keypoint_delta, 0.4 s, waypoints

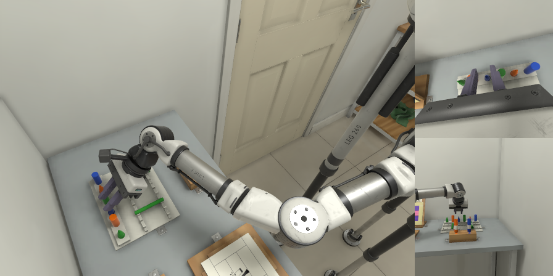R -234 655 330, -61 69 -38, -54 0 84, 28. Base. Camera 739, 3 76 65, 100 -5 0

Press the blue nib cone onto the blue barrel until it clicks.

R500505500500499500500500501 B500500500
